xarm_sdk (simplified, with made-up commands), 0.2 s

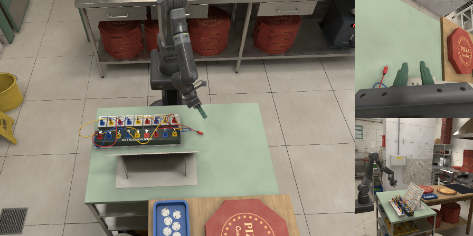R 525 166 206, 45 51 -73, 81 11 57, 25. Base. Camera 1490 17 1536, -58 1 -81, 3 100 -1
arm.set_servo_cartesian([524.7, 165.8, 206.1, 142.1, -21.9, 113.5])
arm.set_gripper_position(196)
base.move(0.0, 0.0, 0.0)

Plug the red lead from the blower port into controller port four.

arm.set_servo_cartesian([519.4, 160.3, 163.1, 154.7, -29.1, 98.0])
base.move(0.0, -0.1, 0.0)
